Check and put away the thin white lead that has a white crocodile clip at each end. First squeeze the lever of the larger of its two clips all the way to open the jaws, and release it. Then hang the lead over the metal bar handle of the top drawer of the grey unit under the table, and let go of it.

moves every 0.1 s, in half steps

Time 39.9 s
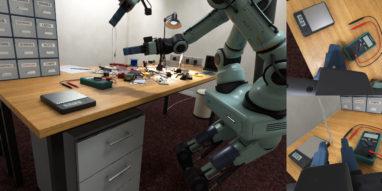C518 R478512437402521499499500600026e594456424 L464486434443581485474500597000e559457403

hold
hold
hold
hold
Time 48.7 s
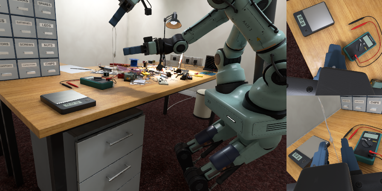C518 R478512437402521499499500600026e594456424 L464486434443581485474500597000e559457403

hold
hold
hold
hold
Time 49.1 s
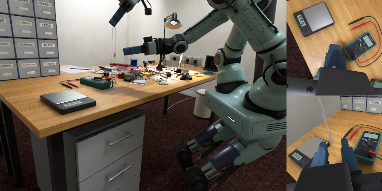C518 R478512437402521499499500600026e594456424 L464486434443581485474500597000e559457403

hold
hold
hold
hold
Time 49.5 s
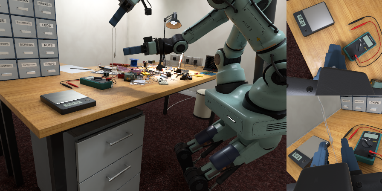C518 R478512437402521499499500600026e594456424 L464486434443581485474500597000e559457403

hold
hold
hold
hold
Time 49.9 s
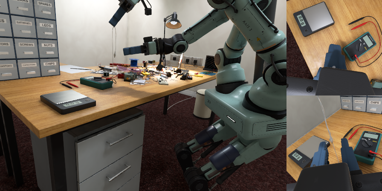C518 R478512437402521499499500600026e594456424 L464486434443581485474500597000e559457403

hold
hold
hold
hold
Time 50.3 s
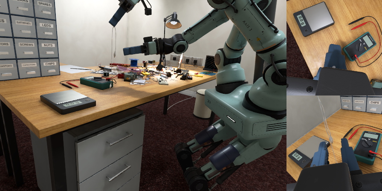C518 R478512437402521499499500600026e594456424 L464486434443581485474500597000e559457403

hold
hold
hold
hold
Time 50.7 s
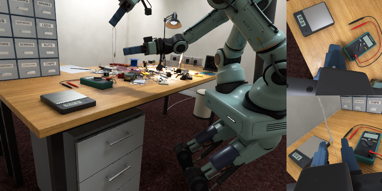C518 R478512437402521499499500600026e594456424 L464486434443581485474500597000e559457403

hold
hold
hold
hold
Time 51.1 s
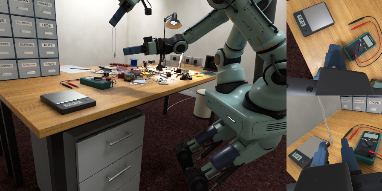C518 R478512437402521499499500600026e594456424 L464486434443581485474500597000e559457403

hold
hold
hold
hold
